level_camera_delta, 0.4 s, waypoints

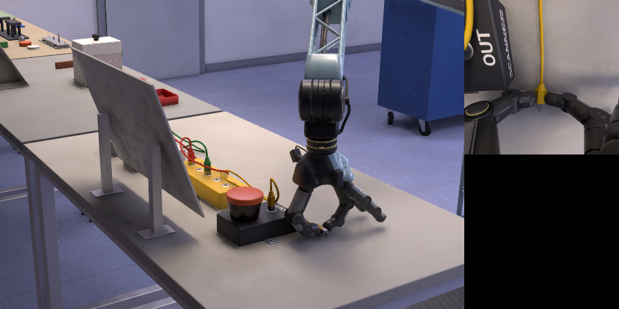R 184 640 1386, 4 100 3, 89 -5 45, 10, tips 0 -20 159, 30 125 157, 0 14 161, -30 125 157. Camera 647, 0 33 95, 100 0 0

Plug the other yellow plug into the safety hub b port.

R500473500500500500490t500505497i500495505m500492495r500494506
